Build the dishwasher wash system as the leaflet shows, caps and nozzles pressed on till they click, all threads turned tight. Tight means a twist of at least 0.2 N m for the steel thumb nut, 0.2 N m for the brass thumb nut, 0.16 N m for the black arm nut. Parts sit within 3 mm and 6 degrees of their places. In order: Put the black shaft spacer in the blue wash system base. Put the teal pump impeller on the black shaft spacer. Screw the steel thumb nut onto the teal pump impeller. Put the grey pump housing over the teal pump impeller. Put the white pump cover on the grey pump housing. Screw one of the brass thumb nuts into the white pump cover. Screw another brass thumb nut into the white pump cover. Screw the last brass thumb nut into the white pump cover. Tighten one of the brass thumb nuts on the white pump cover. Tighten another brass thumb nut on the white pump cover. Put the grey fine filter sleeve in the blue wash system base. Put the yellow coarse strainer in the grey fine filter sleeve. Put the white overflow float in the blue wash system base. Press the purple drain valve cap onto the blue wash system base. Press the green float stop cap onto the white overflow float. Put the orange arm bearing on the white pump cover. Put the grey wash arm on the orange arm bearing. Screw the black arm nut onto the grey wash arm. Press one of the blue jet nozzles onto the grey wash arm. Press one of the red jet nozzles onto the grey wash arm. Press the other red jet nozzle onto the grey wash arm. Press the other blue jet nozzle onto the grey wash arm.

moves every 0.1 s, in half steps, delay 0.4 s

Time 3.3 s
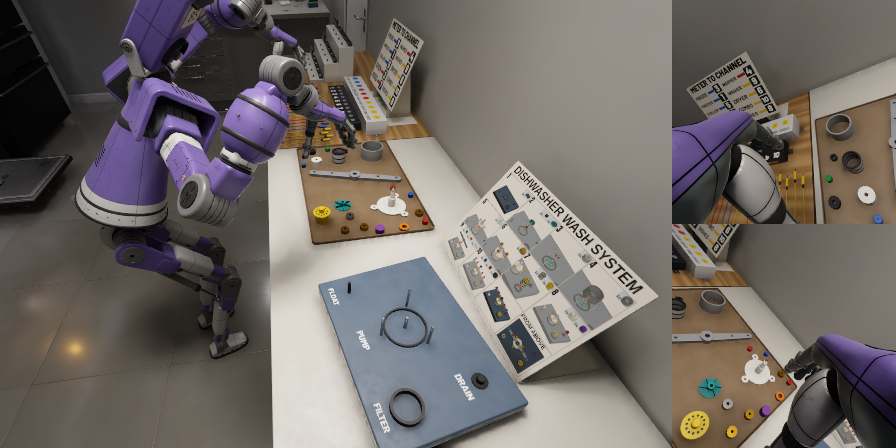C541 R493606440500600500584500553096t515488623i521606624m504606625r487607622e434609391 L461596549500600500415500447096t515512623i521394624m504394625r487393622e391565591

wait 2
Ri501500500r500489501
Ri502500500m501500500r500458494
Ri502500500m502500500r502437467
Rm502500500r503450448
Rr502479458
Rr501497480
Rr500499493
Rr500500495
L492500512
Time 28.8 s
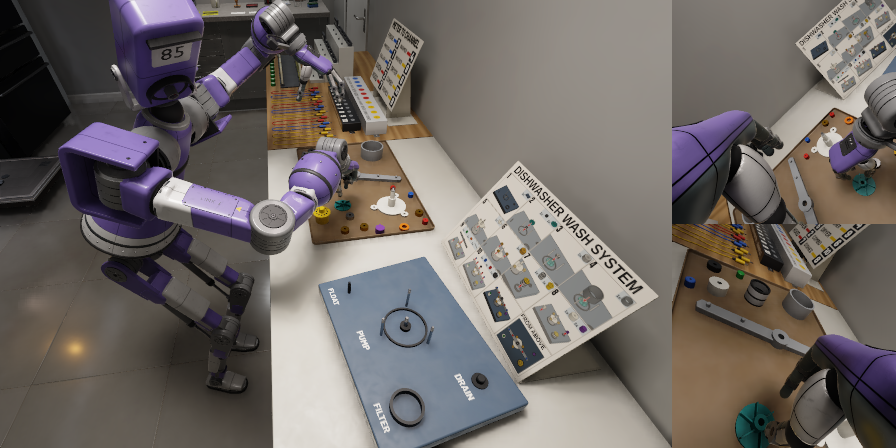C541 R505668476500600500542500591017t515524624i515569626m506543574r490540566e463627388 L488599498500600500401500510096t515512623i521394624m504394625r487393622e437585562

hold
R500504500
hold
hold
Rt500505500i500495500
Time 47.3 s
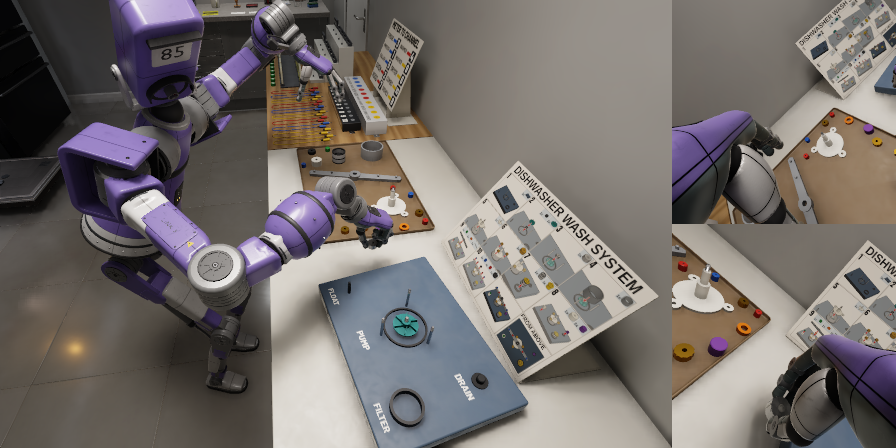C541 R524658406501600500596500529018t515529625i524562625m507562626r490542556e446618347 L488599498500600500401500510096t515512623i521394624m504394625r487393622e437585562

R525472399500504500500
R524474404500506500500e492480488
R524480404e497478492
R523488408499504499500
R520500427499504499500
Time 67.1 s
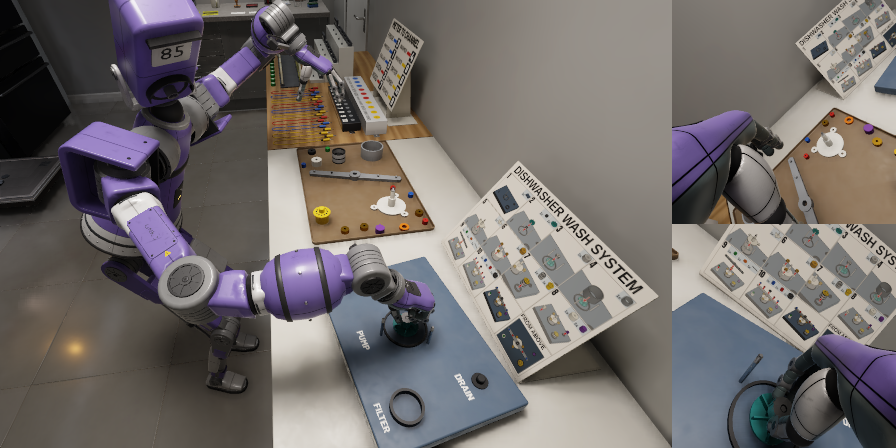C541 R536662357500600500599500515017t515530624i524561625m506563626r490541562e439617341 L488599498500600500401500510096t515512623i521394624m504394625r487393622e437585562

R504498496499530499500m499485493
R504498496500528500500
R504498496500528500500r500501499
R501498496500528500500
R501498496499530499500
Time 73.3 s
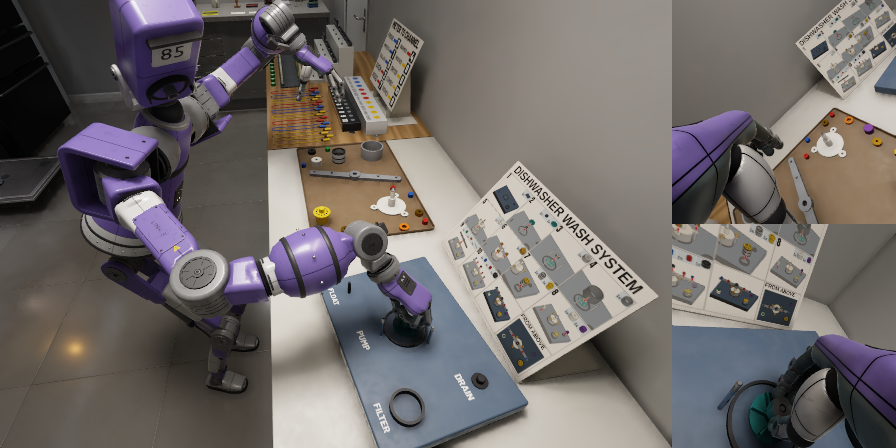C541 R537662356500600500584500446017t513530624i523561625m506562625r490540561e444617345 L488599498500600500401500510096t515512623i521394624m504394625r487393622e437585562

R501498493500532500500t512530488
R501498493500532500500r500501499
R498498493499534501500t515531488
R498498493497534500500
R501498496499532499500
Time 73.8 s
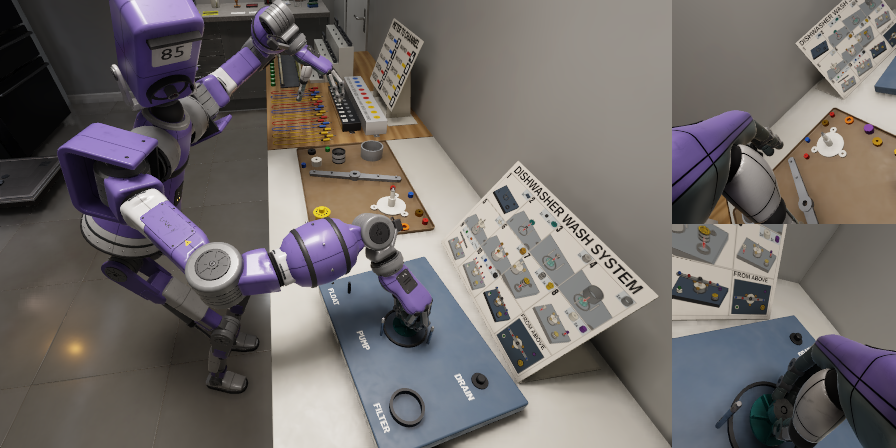C541 R537662356500600500567500425016t508529624i523559624m506562625r490541557e449617350 L488599498500600500401500510096t515512623i521394624m504394625r487393622e437585562

R503498497500532500500
R503498497500532500500t516531488i498488496m500490496r499501499
R501498499500532500500
R501498499499530499500t519531487i498488495
R506498500499518499500i497486495m499493497
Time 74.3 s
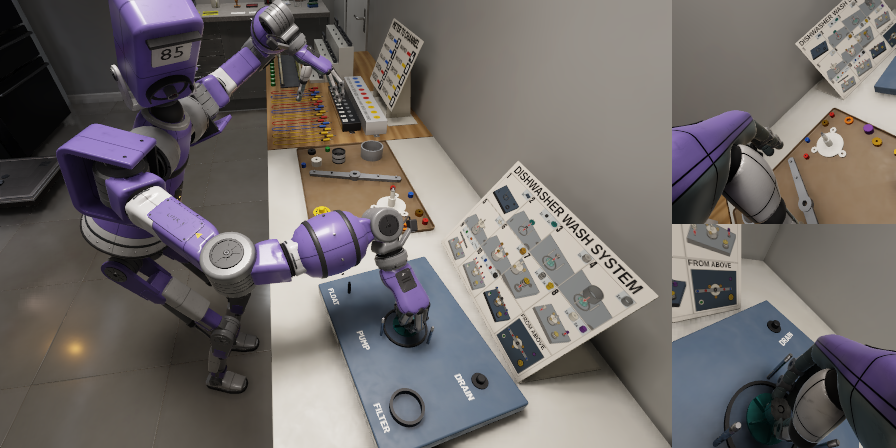C541 R536662356500600500545500411015t508529624i523560625m506559624r490542556e453617355 L488599498500600500401500510096t515512623i521394624m504394625r487393622e437585562

hold
R508498500501504499500
Rt519530487i498485494m500495497
hold
Rt515523492i498488496m500497498
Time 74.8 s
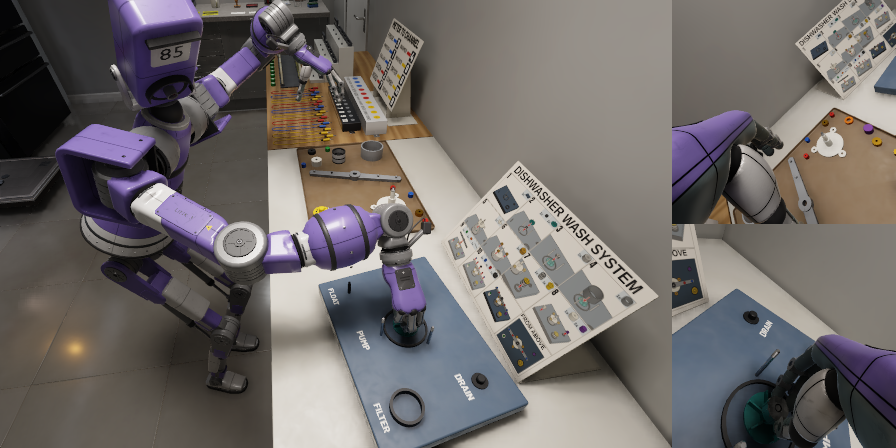C541 R535662355499600500522500403012t508531623i524561625m506556624r489543555e457616361 L488599498500600500401500510096t515512623i521394624m504394625r487393622e437585562

R507498504499496499500t506508499i499496499m500499500
R507498507500494500500t500499500i499501500m500501500
R506496505501496499500t500499500i499501500m500501500
R505494507501494499500t501499500i499502500m500502500
R503496505500470500500t501499500i500502500m500501500
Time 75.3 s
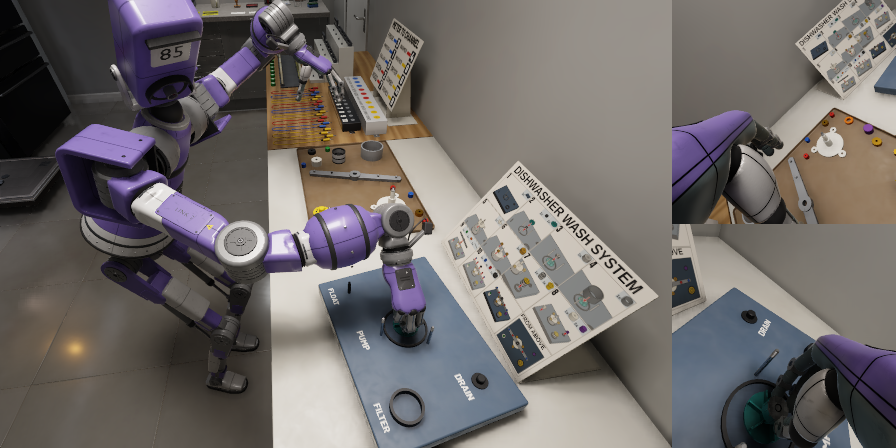C541 R535662355500600499522500403013t508531623i524562625m505557623r489543555e457616361 L488599498500600500401500510096t515512623i521394624m504394625r487393622e437585562

R503498503500442500500t502495500i500505500m500505500r500499502e464498447
R501498501501424499500t505491500i500509499m501511500r500499505
R500498503503420500500t506494500i500507499m501513500
R499502501501420501500i501503500m501508501r501499505
R500502500500426500500t502500501m501502501r501499505
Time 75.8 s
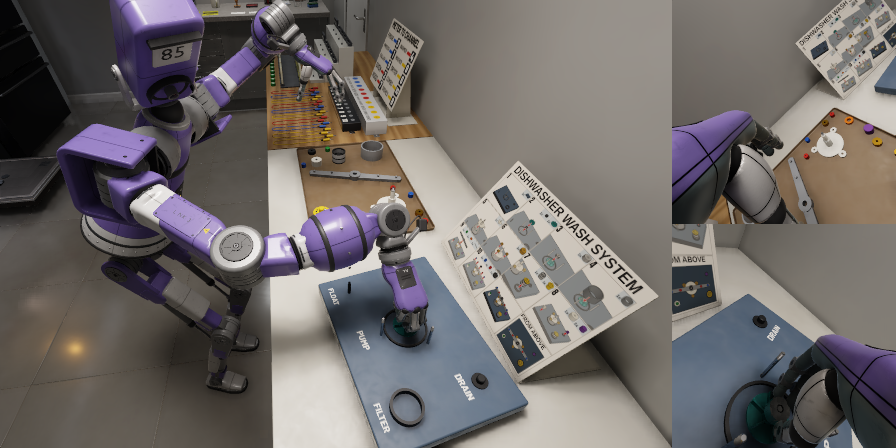C541 R536662356500600499538500408020t508528624i523565626m505561624r489543556e455617359 L488599498500600500401500510096t515512623i521394624m504394625r487393622e437585562

R500502497501452499500m501499501
R499504499t501501500r500499503
Rm500499500r500499502
R500500500500500500500
R501500499
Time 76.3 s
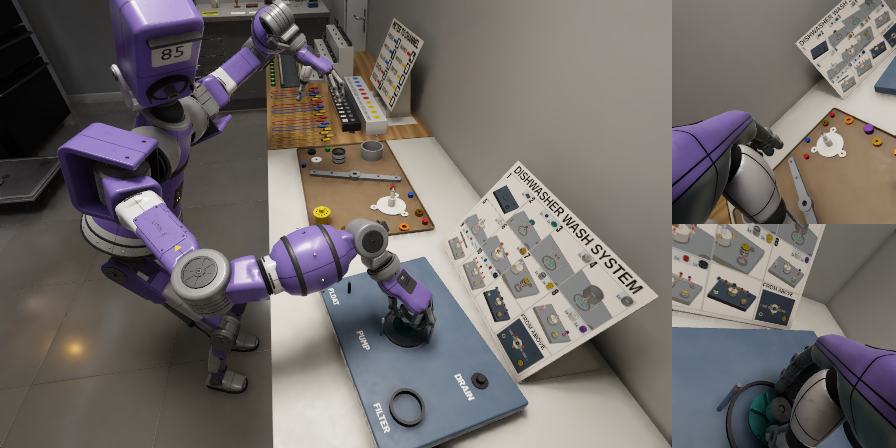C541 R536661356500600499589500453036t514521624i524572625m506573625r490541563e443617344 L488599498500600500401500510096t515512623i521394624m504394625r487393622e437585562

hold
Rt500502501i500497500m500497500
Rt500504501i500495500m500494500
Rt500504500i500495500
Rt500506500i500495500m500494500
Rt500506500i500495500m500494500
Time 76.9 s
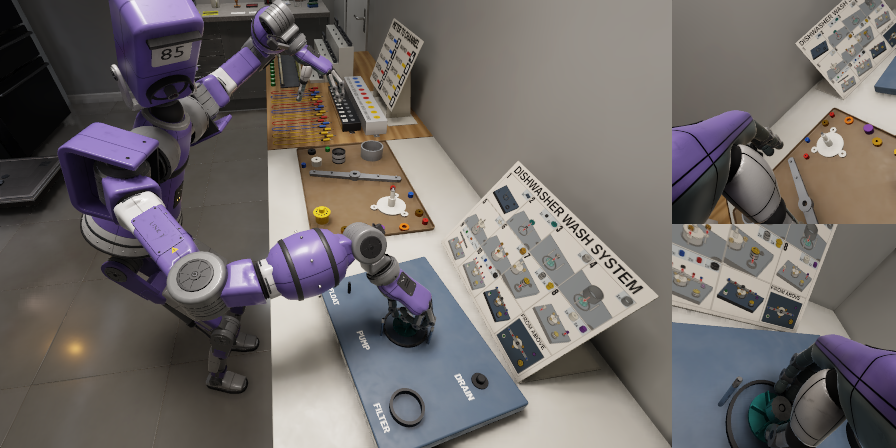C541 R536662356500600500590500456035t515522624i524572625m506572626r490540566e442617343 L488599498500600500401500510096t515512623i521394624m504394625r487393622e437585562

Ri500495500m500494500
Rt500500499i500495500m500499500
Rt501507498i499497499m500496498
Rt502519494i498493497m499491495r500500498
Rt503528490i498489496m499486494r500500497
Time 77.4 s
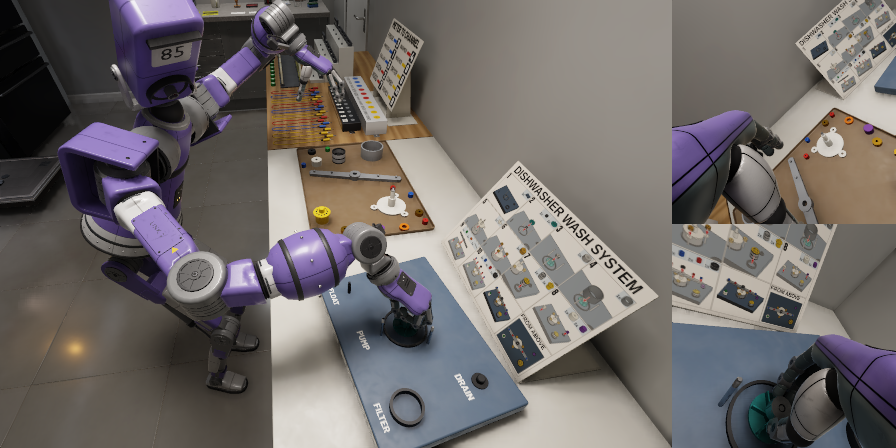C541 R536662356500600500590500456020t515528625i524563626m506563626r490540566e442617343 L488599498500600500401500510096t515512623i521394624m504394625r487393622e437585562

R500500500500502500500t502523493i499491497m499489496r500500497
R501498499500512500500r500500497e507492504
R504498498500524500500t502521493i498491497r500500497
R505500497500530500500r500500497
R504500496500530500500t504525491i498490497m500489495r500500497
R504500496500532500500t506528489i498490496m500487494r500501497
R503498494499532499500t508531488i498489496m500486493
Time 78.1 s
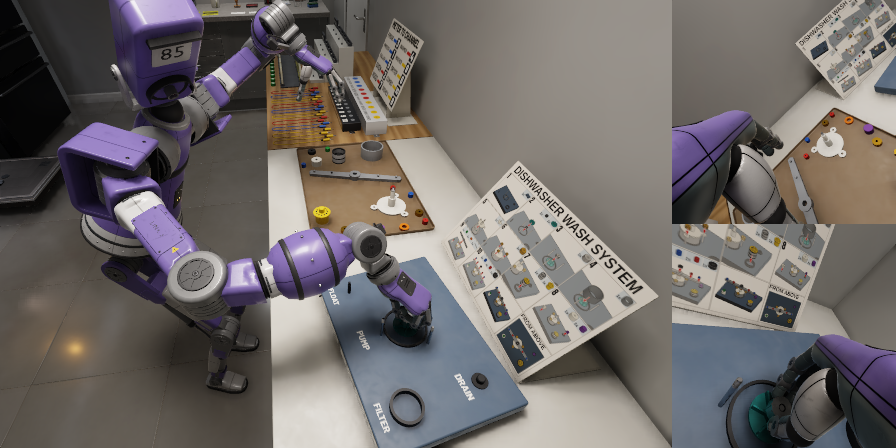C541 R536662356500600500587500451017t514530624i524562625m506562626r490540562e443616344 L488599498500600500401500510096t515512623i521394624m504394625r487393622e437585562

R503498494499532499500r500501498
R501498493500532500500r500501499
R500498494500534500500t512531488i498491497r500501499
R498498493499534501500
R498498493499532501500t515531488m498484493r499501499
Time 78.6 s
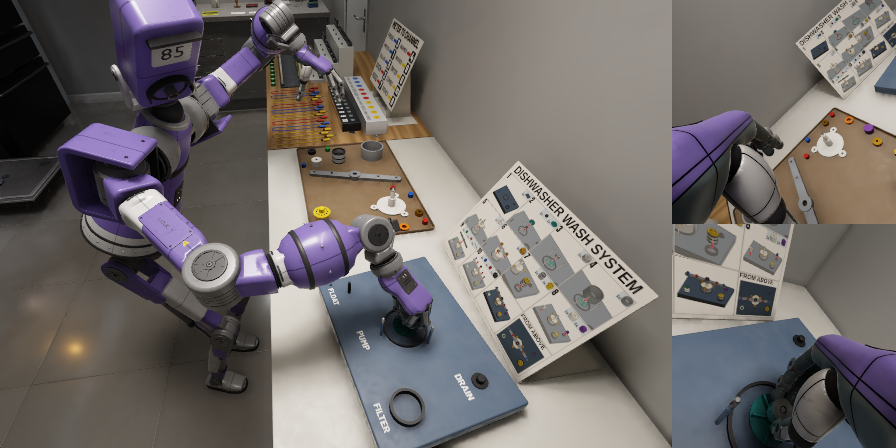C541 R537662356500600500572500431016t510529624i524559624m506562625r490541558e447617348 L488599498500600500401500510096t515512623i521394624m504394625r487393622e437585562

R498498493499532499500t516531488
R501500496499532499500t516531488i497489496m499488495
R503500497500532500500e520490529
R501500499500532500500
R503498500500530500500t517532487i497487495m500493497
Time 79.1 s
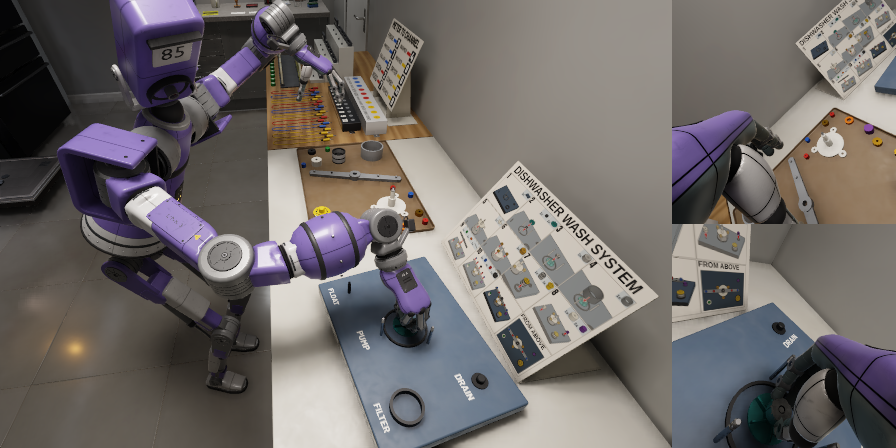C541 R536662356500600500548500412015t508530624i524560625m506559624r490543556e452617355 L488599498500600500401500510096t515512623i521394624m504394625r487393622e437585562

R506498500500520500500
hold
hold
R507498504499498499500t515524492i499489496m500496498
R505498507499494499500t505508499i500496499m500499500
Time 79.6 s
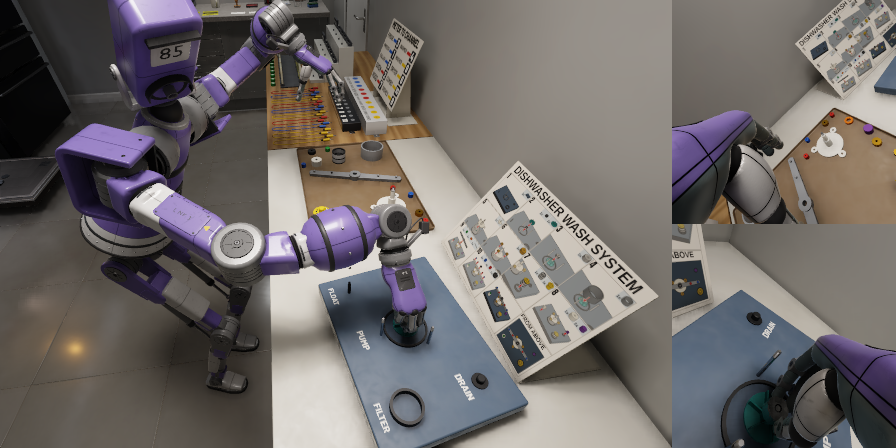C541 R535662355499600500523500403012t508531624i523561625m505556623r489543556e457616361 L488599498500600500401500510096t515512623i521394624m504394625r487393622e437585562

R505500507501492499500t500499500i499500500m500501500
R506496505501494499500t500498500i499501500
R505476507t501498500i499501500m500501500
R505452512500496500500t501498500i500501500m500501500
R506440538500488500500t502495500i500505499m500505499r500499502
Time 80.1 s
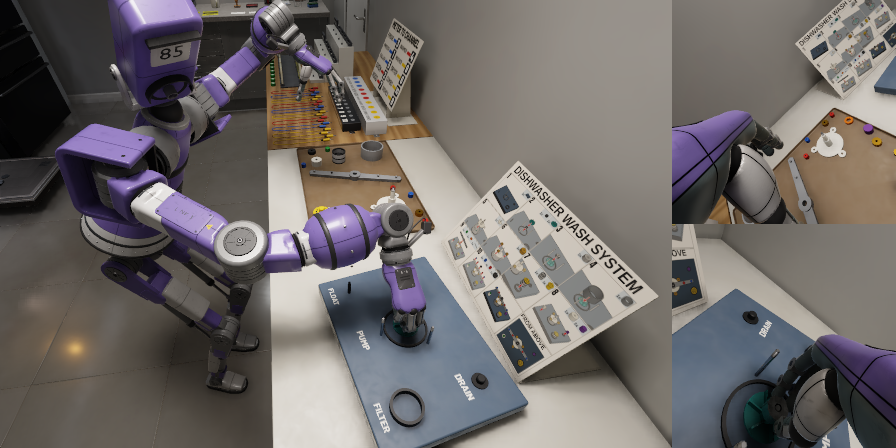C541 R535662356500600499524499403014t508531624i524562625m505557624r489543556e456616360 L488599498500600500401500510096t515512623i521394624m504394625r487393622e437585562

R507442565500478500500t504491500i500511500m500513500r500499505
R509462589501470501500t505487500i501515500m501518501r501497506e512484516
R511484601501466501500t504485500i501517500m501519501r501498506e514492523
R512498610500462500500t503483501i501518500m501518501r500499505e514500529
R512500613500462500500t502482500i500518500m500518500e515502535
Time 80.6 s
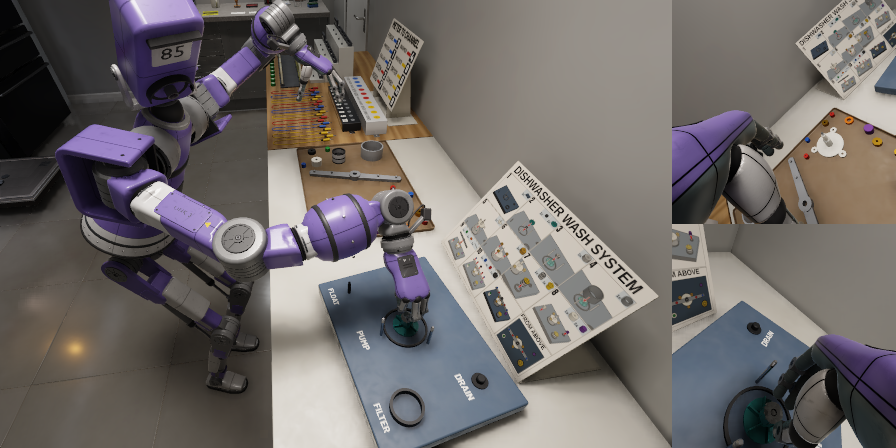C541 R537652361500600500532499405024t509526624i523567625m505562624r489542557e458612361 L488599498500600500401500510096t515512623i521394624m504394625r487393622e437585562

R512504607500464500500t501482500i500514500m500518500r500500502e516504539
R512504607500464500500t501484499i500513499m500517500e517504542
R512504607501462501500i500509499e517502544
R512504610501462501500t500496499e516500549
R512504607501464499500e516498552
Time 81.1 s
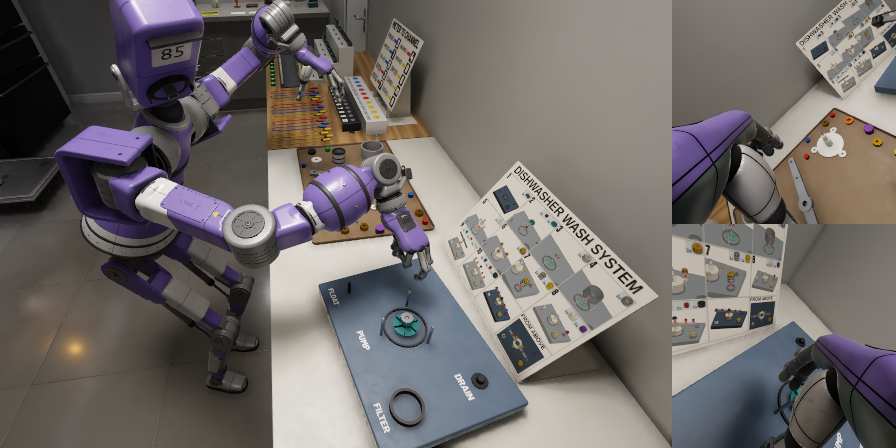C541 R540649389500600499561500421078t515501625i524595626m506592625r490540565e462611370 L488599498500600500401500510096t515512623i521394624m504394625r487393622e437585562

R512504607501464499500
R510508608500462500500
R511510599500466500500
R509516580501472499500
R506520556501480499500
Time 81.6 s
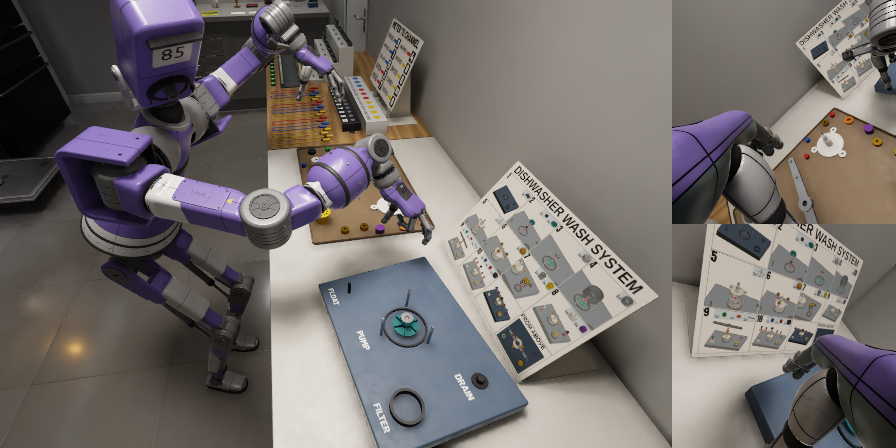C541 R543650416500600500582500443096t515488623i524604625m506606626r490540566e465611380 L488599498500600500401500510096t515512623i521394624m504394625r487393622e437585562

R503516527
hold
hold
hold
B501502504
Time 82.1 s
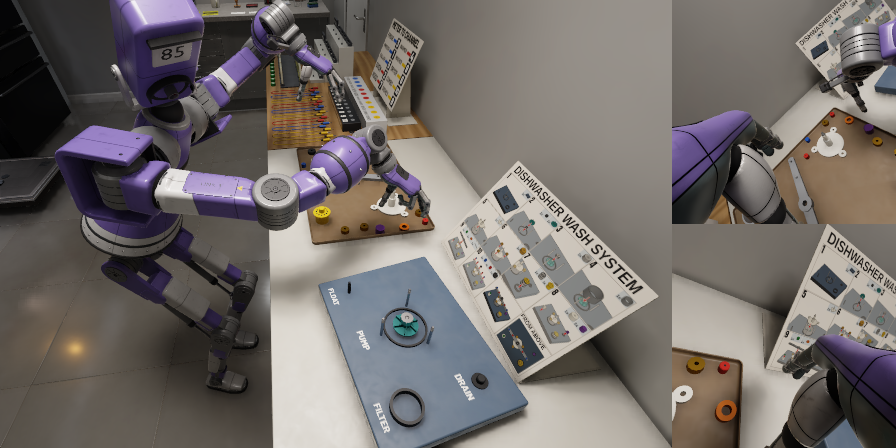C541 R545654440500600500595500470096t515488623i524604625m506606626r490540566e467613395 L488599498500600500401500510096t515512623i521394624m504394625r487393622e437585562

B502506514
B504511528
B507517542
B509522554
B510526563
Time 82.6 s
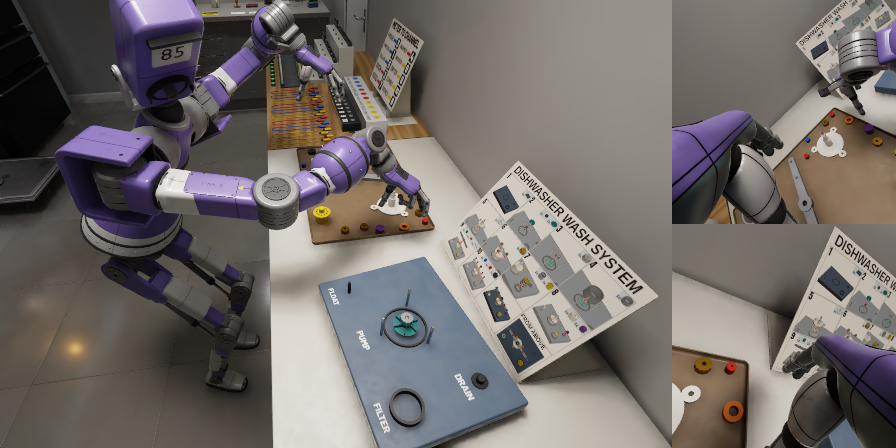C541 R546654442500600500596500470096t515488623i524604625m506606626r490540566e469613398 L488599499500600500400500509096t515512623i521394624m504394625r487393622e436585564

B510529569
B510530573
B510530574
B510528569
B509526563
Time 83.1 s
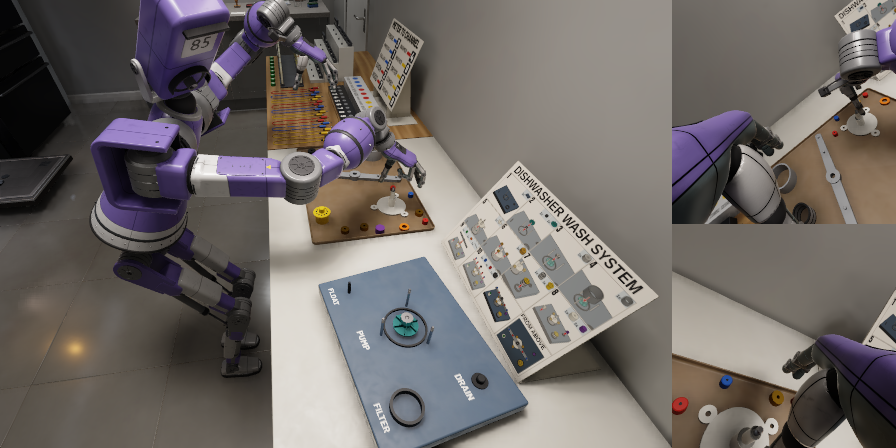C541 R549654484500600500599500489096t515488623i524604625m506606626r490540566e483613429 L482599529500600500400500491096t515512623i521394624m504394625r487393622e416585585

B508522554
B506516540
B504510526
B502504512
hold
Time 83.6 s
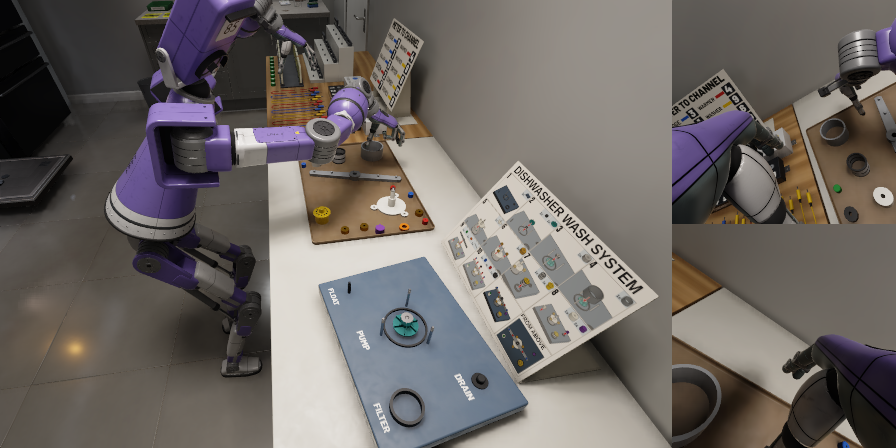C541 R540654542500600500599500514096t515488623i524604625m506606626r490540566e490613470 L463599568500600500406500466096t515512623i521394624m504394625r487393622e387585605

hold
R500500500
hold
hold
hold
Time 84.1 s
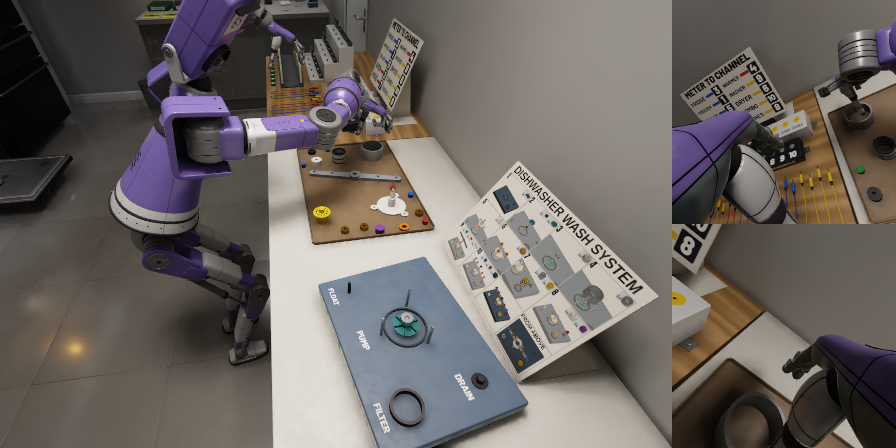C541 R536654556500600500598500521096t515488623i524604625m506606626r490540566e490613478 L457599577500600500409500460096t515512623i521394624m504394625r487393622e381585608

hold
R500534500
R499566501
R499574501
R499560501
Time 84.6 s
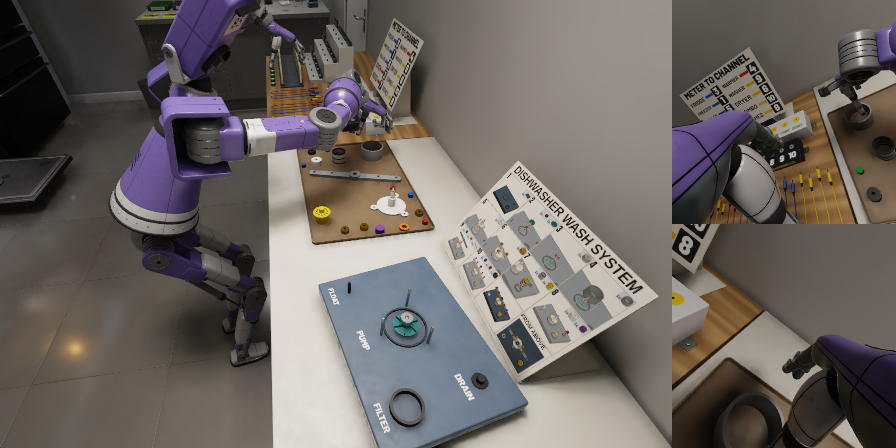C541 R536654556500600500598500521096t515488623i524604625m506606626r490540566e490613478 L457599577500600500409500460096t515512623i521394624m504394625r487393622e381585608

R499542501
R500528500
R500514500
hold
R500500500
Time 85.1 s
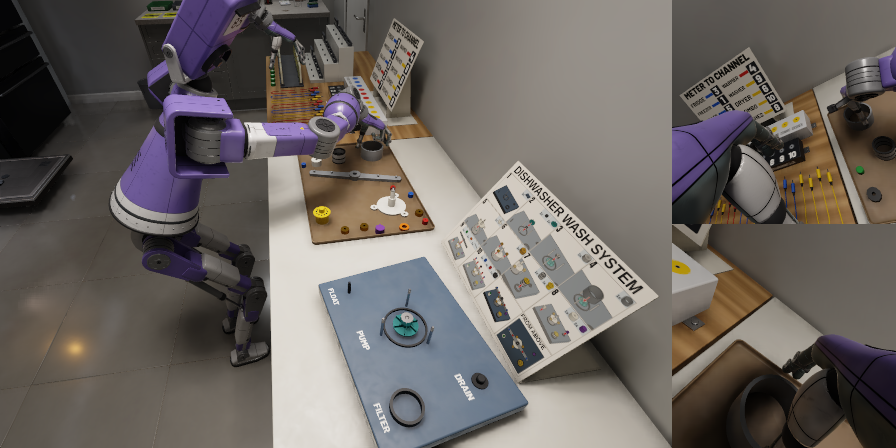C541 R536670556500600500598500521096t515488623i524604625m506606626r490540566e488621478 L457599577500600500409500460096t515512623i521394624m504394625r487393622e381585608

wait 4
R501500499
hold
hold
hold
Rt500505502i500495501m500495500
Ri500495501
